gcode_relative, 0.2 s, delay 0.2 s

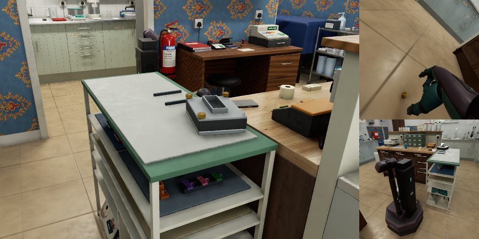R 409 -399 127, 0 0 -100, 100 8 0, 59, tips 15 -1 125, 19 98 126, 6 46 94, -10 40 66, -22 39 60. Base. Camera -599 -2032 1294, 32 86 -40, 94 -34 2

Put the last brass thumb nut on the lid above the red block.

G91 G1 X0.0 Y0.0 Z0.0 A0.0 B0.0 C0.0 S71.6
M100 (middle) -0.3 0.5 -2.5
